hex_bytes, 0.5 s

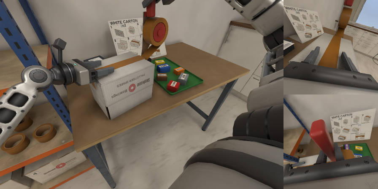R 26 40 565, -53 50 68, 79 0 61, 23. L -145 225 422, 64 21 74, 76 0 -65, 70. Base. Head -38 41. Camera 426, 0 66 75, 100 0 0

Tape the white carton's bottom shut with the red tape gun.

8794657BB5B180F404FFF8008008008008008005D1800800800800800
